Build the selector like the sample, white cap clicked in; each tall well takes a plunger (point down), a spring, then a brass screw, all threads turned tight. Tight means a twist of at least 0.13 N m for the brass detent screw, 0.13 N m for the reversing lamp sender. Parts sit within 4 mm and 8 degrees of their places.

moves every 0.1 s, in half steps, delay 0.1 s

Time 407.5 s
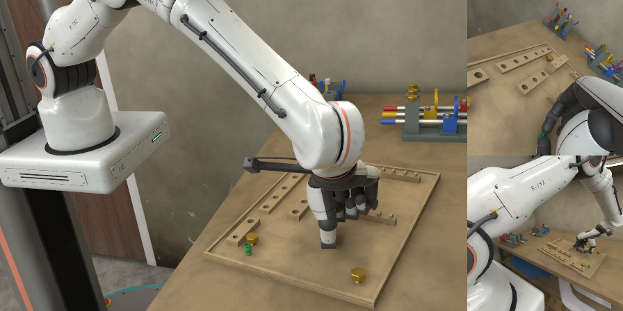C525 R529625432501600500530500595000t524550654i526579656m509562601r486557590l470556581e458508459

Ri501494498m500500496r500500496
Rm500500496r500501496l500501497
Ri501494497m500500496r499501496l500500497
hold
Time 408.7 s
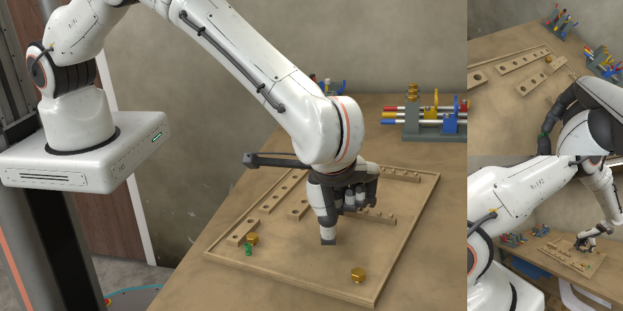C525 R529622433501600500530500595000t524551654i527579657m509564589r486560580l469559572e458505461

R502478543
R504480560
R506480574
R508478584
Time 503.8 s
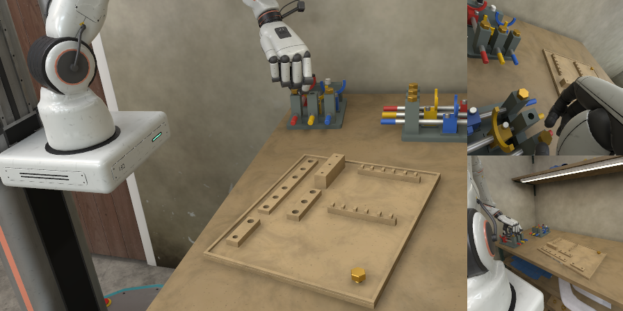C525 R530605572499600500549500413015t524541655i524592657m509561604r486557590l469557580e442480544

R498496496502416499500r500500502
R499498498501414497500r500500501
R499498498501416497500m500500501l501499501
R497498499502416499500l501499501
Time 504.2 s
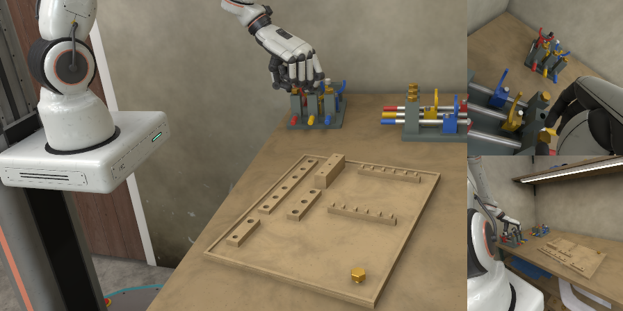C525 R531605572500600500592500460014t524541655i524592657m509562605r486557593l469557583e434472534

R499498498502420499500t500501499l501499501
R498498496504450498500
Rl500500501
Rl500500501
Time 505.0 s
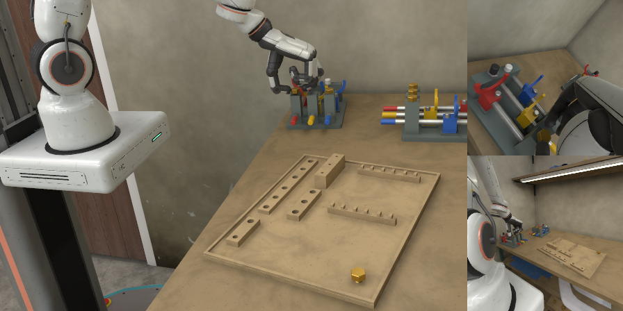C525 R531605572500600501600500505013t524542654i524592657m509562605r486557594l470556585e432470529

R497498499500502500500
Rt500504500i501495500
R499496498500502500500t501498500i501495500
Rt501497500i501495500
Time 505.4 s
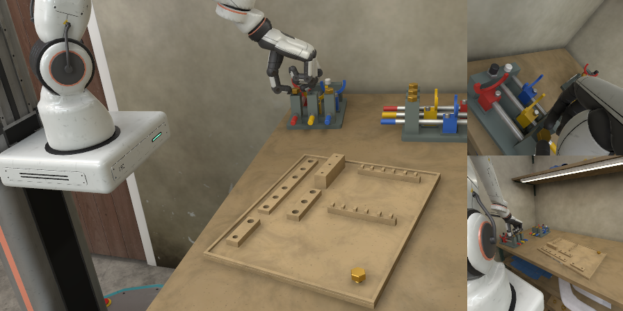C525 R531605572500600500600500504008t524545655i525586657m509562605r486557594l470556585e432470529

R500498500500502500500i500495500
R497498499500522500500t500501499i500499499
R497498497500558500500t501511496i502491495m500500498r500500498l501500498
R495498498500582500500t501519492i503484490m500499495r500500496l501500496
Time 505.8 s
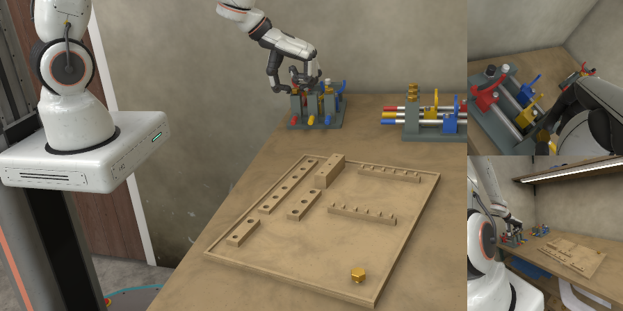C525 R531605572500600501600500491008t525543655i526584657m509562605r486557594l470556585e432471531

R496498500497590499500t503526488i504478486r500500496
R498498501497590499500t503524489m500500495r500500496l501501496
R499498503498590501500t503525489i505477487m500500495r500500496l501501496
R501500502498590501500i503477486r500500496
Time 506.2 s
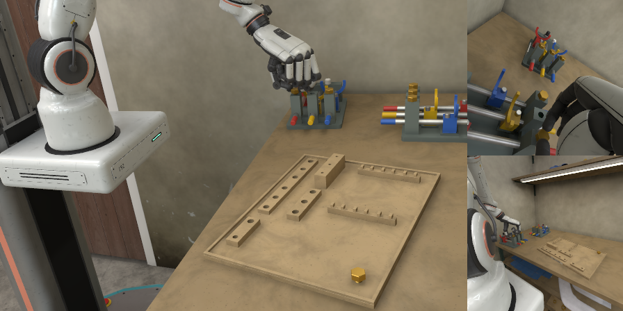C525 R530605572501600501571500430004t525546654i527582656m509561599r486557589l470556580e439477542

R501500502498588501500m500500496r500501496l500501497
R501500502501590502500t503525487m500500496r499501496l500501497
R503502503501592502500
R503502503501590502500m500501496r499501496l500501497
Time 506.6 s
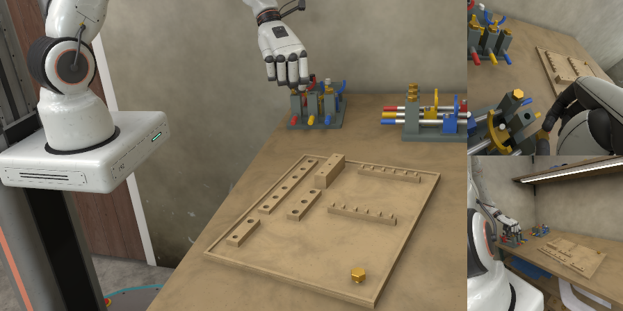C525 R529605572501600500510500400004t525547655i527582657m509561594r486558583l470558575e451489551

R505502502501590502500
R505502502501568502500
R506502499502532499500t503524488m500502498r500502499l500501499
hold
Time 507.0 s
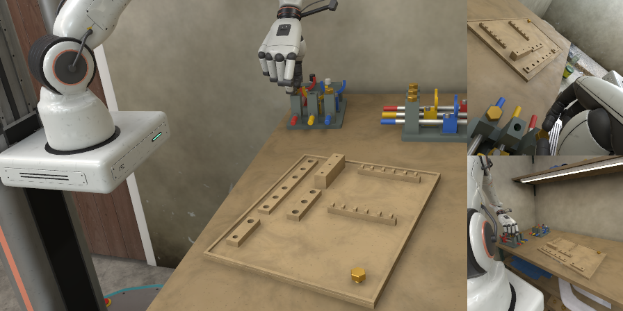C525 R529605573500600500455500411004t525547654i527583657m509562590r486558580l469559573e461499552

hold
R505502497501498502500t502518492i503481489r500501499
R505502497501490502500t501506498i501493497r500500499
R506502495502458499500t500499500i499500500r500499500
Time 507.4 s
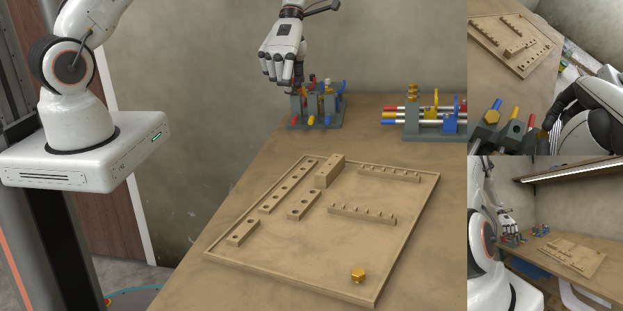C525 R529605573500600500455500411005t525548654i529583657m509564589r486560580l469560572e461499552

R504502494502426499500t501498500i498501500
R502502495500410500500t501497500i499502500
R500500496500408500500t500497500i499502500
R498498496499408498500t500495500i499507499m500499503r500500502l500499502
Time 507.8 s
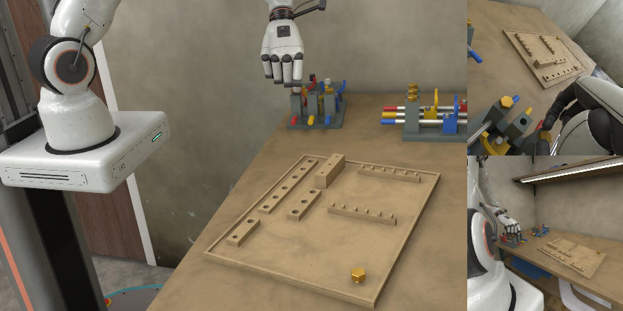C525 R530605573499600501508501400009t525544654i526585658m509564589r486559580l469560572e450487549

R497496497499408498500t499494501i499507499m500499508r500499506l501497504
R498496496499408498500t499496500i499505499m500499508r500499505l501497508
R501496497501408497500t499499500i499501500m500500509r500499509l500499505
R499498498502408499500t500503500m500500508l500500502
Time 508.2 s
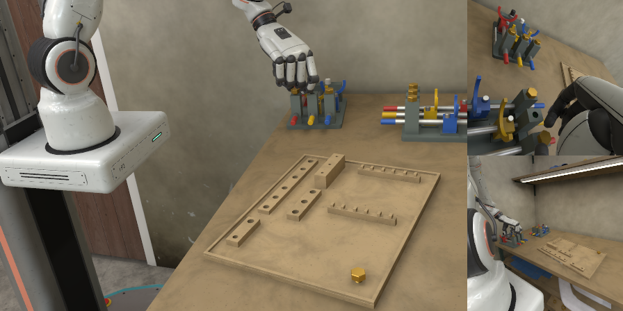C525 R531605572499600500571500429018t524538655i525592657m509563597r486558585l469556579e438476540

R497498499502410499500m500499507r500499506l501500502
R497498499502410499500r500500503l501500502
R497496499502416499500r500500502l500500502
R499496498504448498500l500500502
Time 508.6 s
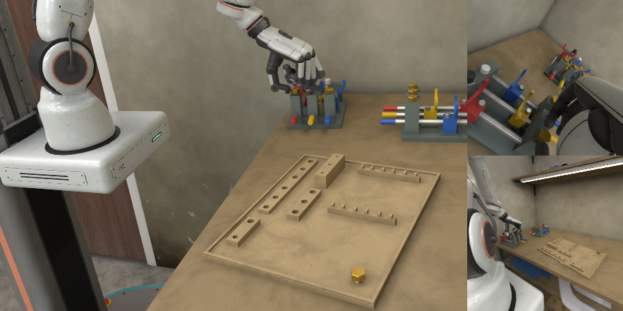C525 R531605572499600499599501490014t524541655i525592657m509562605r486557593l470557581e432470530

Rl500500502
Rr500500501
R499496498502500499500l501499501
Rl501499501
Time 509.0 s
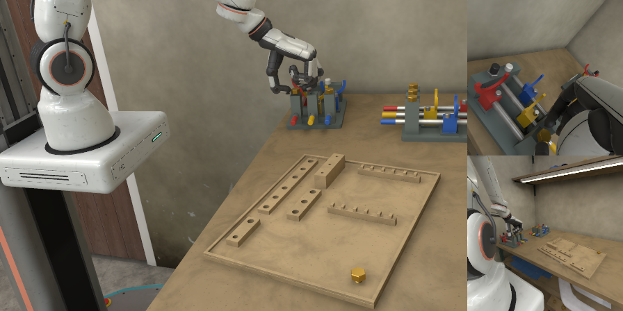C525 R531605572500600500600500505014t525542655i525592657m509562605r486557594l469557583e432470529

hold
Rt500503500i500497500l500500501
Rt500505500i501495500
R497500499500502500500i501494500
Rt500499500i501494500
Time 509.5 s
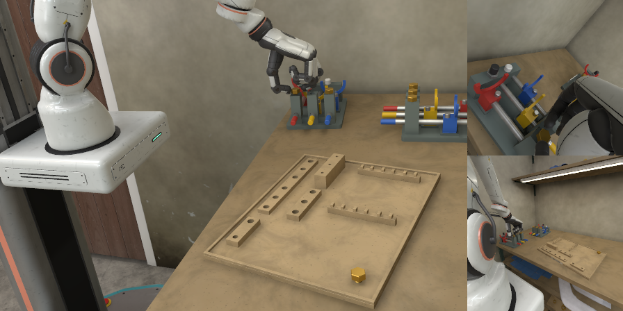C525 R531605572500600501600500505009t524545655i525588657m509562605r486557594l470556585e432470529

R499498498500502500500i500494500
Rt500499499i500499499
R497498499500508500500t501509496i501492495m500500498r500500498l501500498
R497498499500540500500t502519492i503484490m500500496r500500496l501500496
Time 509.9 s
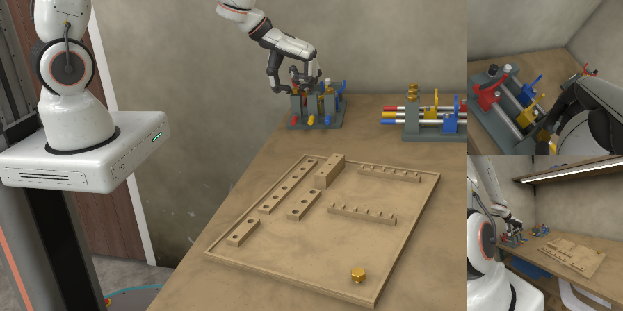C525 R531605572500600501600500503008t524544655i525584657m509562605r486557594l470556585e432470529

R497498499499572498500t503524489i505478487m500500495r500500496
R497498499499588498500m500500495r500500496l501501496
R500498500497592499500t502523489i505477486m500500495r500500496l501501496
R501498502498590501500t502524489i505477486m500500496r500500496
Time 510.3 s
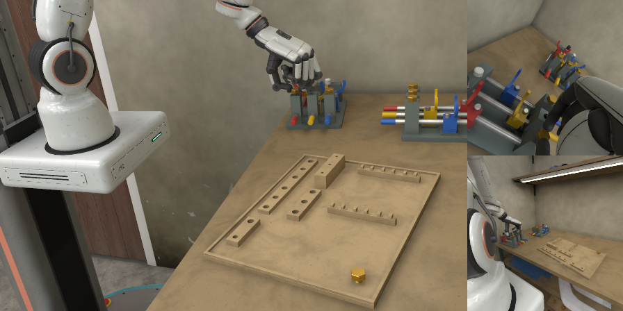C525 R530605572501600501587500450004t526546654i525583656m509562599r486557589l470557580e436474538

R501498502498590501500m500500496r499501496l500501497
R501498502500590500500m500500496r499501496l500501497
R501500502500590500500m500500496r500501496l500501497
R503500501501590502500m500501496r500501496l500501497
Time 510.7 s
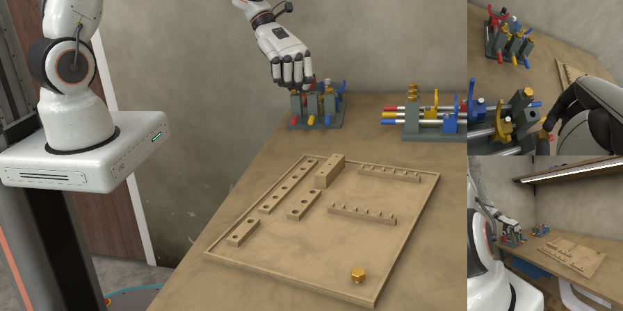C525 R529605572501600500535500406004t525547654i525583657m510562593r486557584l470558575e447484548

R503500503501590502500
R505500502501590502500m500502498r499502498l500501498
R504500500501582502500
R504500500502552499500
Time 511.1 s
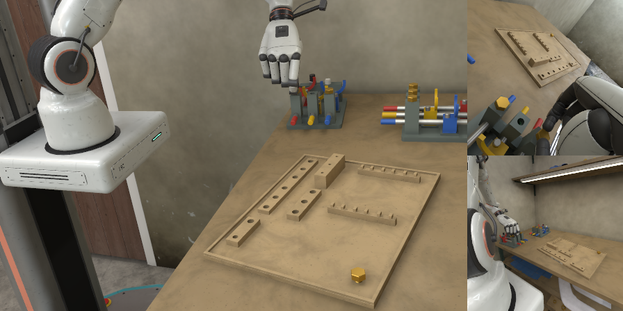C525 R529605573500600500468500405005t525547654i525583657m510564590r486559580l469559573e459498552

Rt502523488i505476485r500502499
hold
hold
Rt501512495i502487493
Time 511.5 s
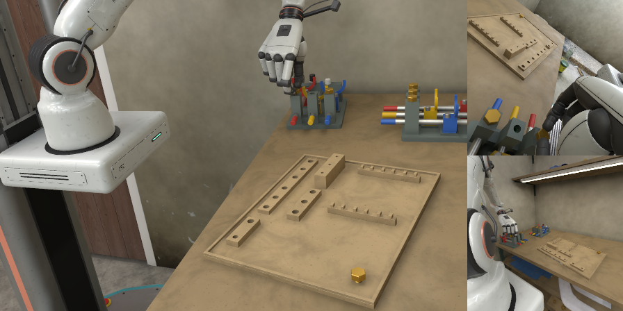C525 R529605573500600500454500411005t525548654i526583657m510564589r486561580l469559572e461499552

R505500496500492500500t500499500i499500500r500499500
R505500496500460500500i500501500
R504500494500426500500t501498500i500502500
R500500496500410500500t501498500i500502499
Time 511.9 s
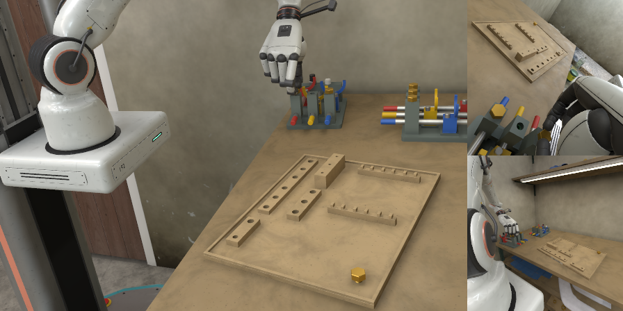C525 R530605573500600500481500402008t525546654i525585658m510564589r486560580l469559572e456494552

R498498496500408500500t500497500i500502499
R498496496500408500500t499494501i499507500m500499506r500500504l501498505
R498496496500408500500t498494501i499506500m500499508r500498505l500498504
R498498496501410497500t498496500i499503500m499500508r500496506l501497508
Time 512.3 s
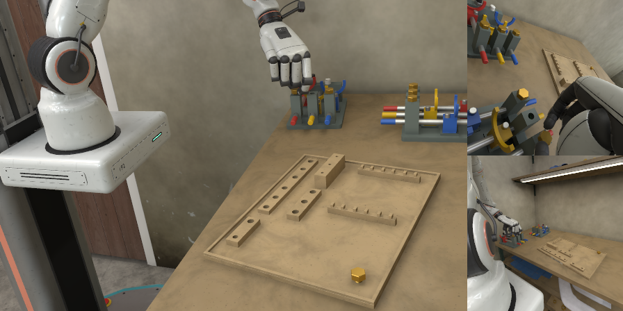C525 R530605572499600500549501413016t525540655i524591657m510563595r486559583l469558576e444481546

R499498498501408497500t500500499m499500508r500498508l500499505
R499496498502410499500t500503499m500499507l500500505
R499496498502410499500r500501505l500500502
R497498499502408499500t500502500m500500503r500500503l501500502
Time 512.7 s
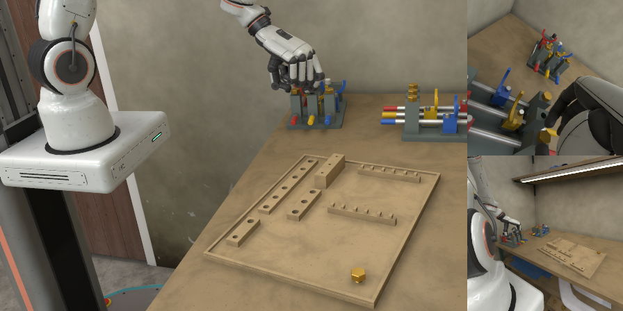C525 R531605572499600499594501465015t524541654i524592657m509562603r486557591l469556582e434472535

R498498501504416498500l501500502
R497496499504448498500l501500502
Rm500500501r500500501l500499502
hold
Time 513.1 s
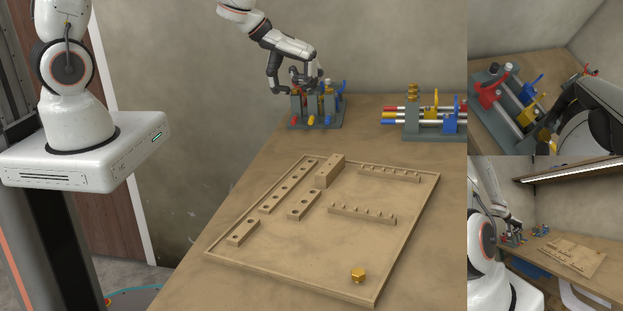C525 R531605572500600500600500505014t524542654i524592657m509562605r486557593l470556584e432470529

hold
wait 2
R499498498
R501498497
hold
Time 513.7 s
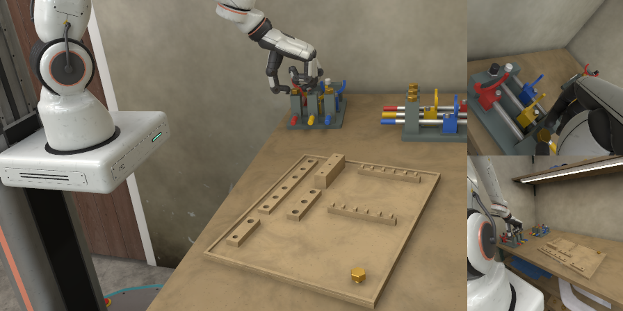C525 R531605572500600500600500505014t524542654i524592657m509562605r486557594l469555585e432470529

hold
hold
Rt500504500i501494499
R497498499
R497498499500502500500t500504500i501495500
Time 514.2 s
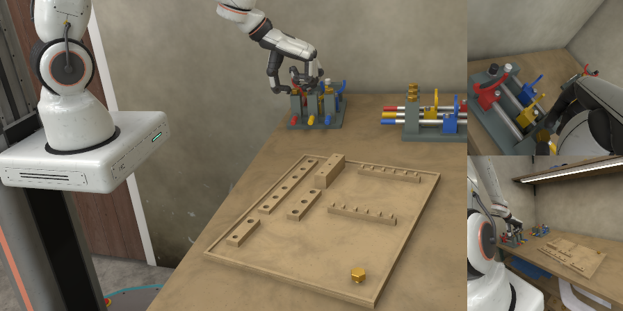C525 R531605572500600500600500505009t524544654i525587656m509562605r486557594l469555585e432470529

Rt500498500i500495500
R497498499500502500500i500495500
R497498499500508500500i500495500
R497498499500540500500t501505499i501496498m500500499r500500499l501500499
